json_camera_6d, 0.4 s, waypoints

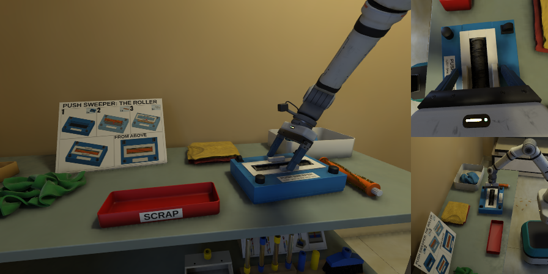R 241 73 593, -47 87 13, -20 -25 95, 100. Base. Camera 316, -3 -96 -27
{"arm": {"position": [0.241, 0.073, 0.593], "rotation": [-0.858, -0.422, -0.293, -0.198, -0.254, 0.947], "gripper": 0.100}, "base": [0.000, 0.000, 0.000]}

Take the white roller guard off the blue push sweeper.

{"arm": {"position": [0.241, 0.073, 0.593], "rotation": [-0.859, -0.421, -0.292, -0.198, -0.254, 0.947], "gripper": 0.048}, "base": [0.001, 0.000, 0.000]}
